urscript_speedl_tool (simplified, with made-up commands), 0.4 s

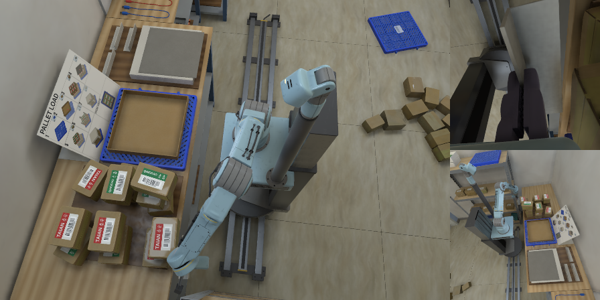R -130 1274 78, 0 100 0, -100 0 3, 2. Base. Camera 1391, 0 92 39, 100 0 0

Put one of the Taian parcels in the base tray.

speedl(in_tool([0.001, 0.098, 0.001, 0.00, 0.00, 0.00]), a=5)
rq_move(255)
set_base([0.000, 0.000, 0.000])
